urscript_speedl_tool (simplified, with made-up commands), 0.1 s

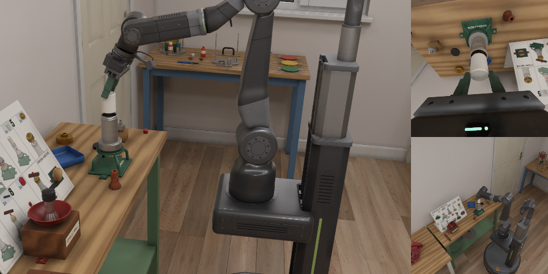R -277 478 1449, -39 92 7, -15 1 -99, 42. Base. Camera 737, 2 39 92, 100 -5 0

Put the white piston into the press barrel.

speedl(in_tool([0.019, -0.001, 0.039, 0.00, 0.00, 0.00]), a=5)
rq_move(180)
set_base([0.000, 0.000, 0.00])
